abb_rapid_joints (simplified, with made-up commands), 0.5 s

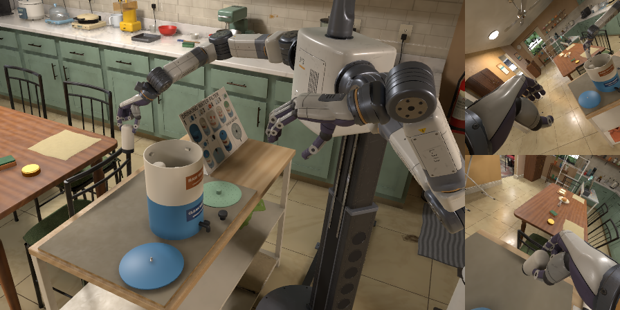R joints 72 62 -87 92 44 -55 93, 644 -388 1117, 20 22 -95, 76 -64 1, 26, tips 15 19 124, 15 73 125, 7 45 63, -10 43 57, -22 42 51. L joints -2 69 52 108 114 -89 -24, 395 428 1433, 30 -28 -91, -66 63 -41, 50, tips 15 -14 125, 21 -79 125, 4 -79 125, -13 -80 121, -27 -82 110. Torso joints 923. Base. Camera 718 1021 1776, -29 -82 -49, -95 31 3
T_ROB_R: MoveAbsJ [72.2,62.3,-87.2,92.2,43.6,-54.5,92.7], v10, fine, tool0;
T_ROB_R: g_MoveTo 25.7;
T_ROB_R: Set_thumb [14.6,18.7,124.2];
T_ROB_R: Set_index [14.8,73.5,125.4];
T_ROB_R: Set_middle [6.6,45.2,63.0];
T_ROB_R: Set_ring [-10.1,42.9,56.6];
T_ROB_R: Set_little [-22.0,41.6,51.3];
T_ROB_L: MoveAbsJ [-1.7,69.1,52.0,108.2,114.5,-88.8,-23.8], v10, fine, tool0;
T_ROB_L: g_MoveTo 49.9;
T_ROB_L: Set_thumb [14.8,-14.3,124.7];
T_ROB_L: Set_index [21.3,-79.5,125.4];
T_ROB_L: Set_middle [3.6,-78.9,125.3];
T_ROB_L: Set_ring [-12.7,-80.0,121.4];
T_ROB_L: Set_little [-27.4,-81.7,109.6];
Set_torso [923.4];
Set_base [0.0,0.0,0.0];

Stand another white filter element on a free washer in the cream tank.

T_ROB_R: MoveAbsJ [80.7,69.2,-84.7,103.2,65.1,-53.4,54.9], v300, fine, tool0;
T_ROB_R: g_MoveTo 10.2;
T_ROB_R: Set_thumb [15.4,28.9,122.5];
T_ROB_R: Set_index [16.1,62.9,123.4];
T_ROB_R: Set_middle [6.6,45.2,62.9];
T_ROB_R: Set_ring [-10.2,42.8,56.8];
T_ROB_R: Set_little [-21.6,41.6,51.8];
T_ROB_L: MoveAbsJ [-1.7,69.0,52.1,108.2,114.4,-88.9,-23.9], v10, fine, tool0;
T_ROB_L: g_MoveTo 49.8;
T_ROB_L: Set_thumb [14.7,-14.4,124.7];
T_ROB_L: Set_index [21.3,-79.4,125.4];
T_ROB_L: Set_middle [3.7,-78.6,125.3];
T_ROB_L: Set_ring [-12.6,-80.0,121.6];
T_ROB_L: Set_little [-27.5,-81.8,109.5];
Set_base [-0.2,0.0,0.0];
